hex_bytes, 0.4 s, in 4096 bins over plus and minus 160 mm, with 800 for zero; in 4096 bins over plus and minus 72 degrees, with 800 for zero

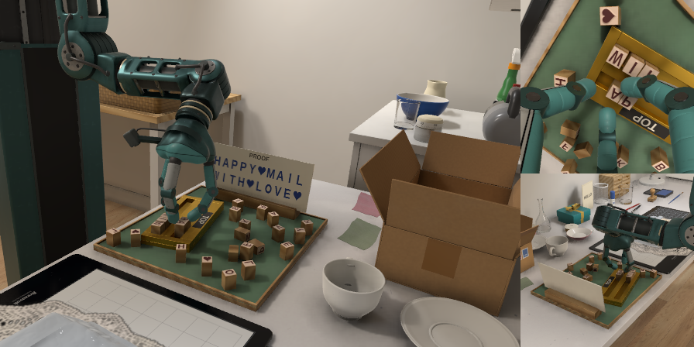R -115 334 683, -6 97 -21, 27 22 94, 28, tips 0 -21 152, 21 12 153, -19 11 152. Base. Camera 399, 3 35 94, 100 -8 0

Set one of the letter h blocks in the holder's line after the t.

78A6E180B61289EA96D538008008007E97F97FD80E802801800800800
